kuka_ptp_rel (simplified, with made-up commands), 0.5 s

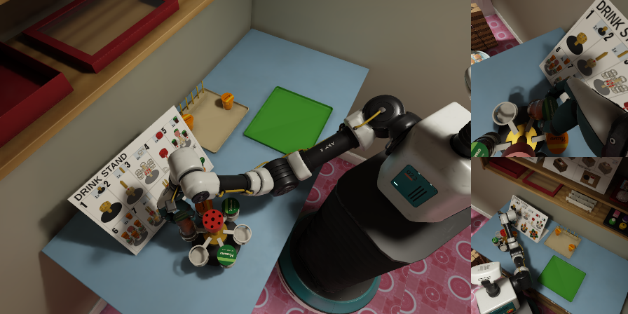R joints 57 9 76 7 -109 38, 623 -284 961, -16 38 -91, 77 -53 -35, 45, tips 15 13 124, 24 73 125, 7 74 125, -10 42 56, -22 42 51. Torso joints 292. Base. Camera 627 39 1745, -27 -46 -84, -87 50 0

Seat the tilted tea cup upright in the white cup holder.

PTP_REL {A1 2.70, A2 -8.65, A3 -6.93, A4 -25.28, A5 0.63, A6 1.81}
GRIP(31.0)
